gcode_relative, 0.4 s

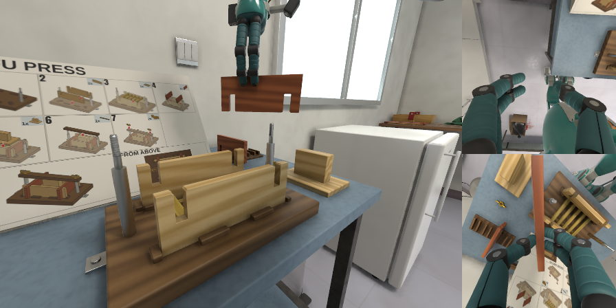R 468 -315 233, -2 3 -100, -62 78 4, 5, tips 0 -10 144, 12 12 146, -12 12 146. L 375 243 274, 0 0 -100, 0 -100 0, 44, tips 0 31 146, 12 -30 147, -12 -30 147. Base. Head -36 15. Camera 177 -55 180, 78 -57 -26, -59 -81 0

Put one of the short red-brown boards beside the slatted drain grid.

T1 G91 G1 X-33.7 Y37.7 Z-19.1 A0.5 B0.6 C-28.5 S0.0
T2 G91 G1 X0.0 Y0.0 Z0.0 A0.0 B0.0 C0.0 S44.5
